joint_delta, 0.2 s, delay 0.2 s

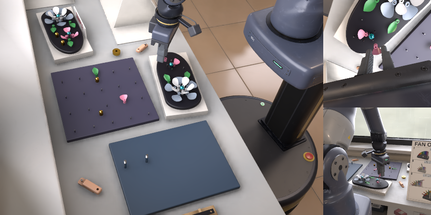R joints 15 43 104 -2 30 33, 439 -103 78, 3 -2 -100, 73 69 1, 20. Torso joints 540. Base. Camera 863 580 815, -35 -53 -77, -88 47 7

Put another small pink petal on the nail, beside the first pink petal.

R500498513500489491480 B500500500
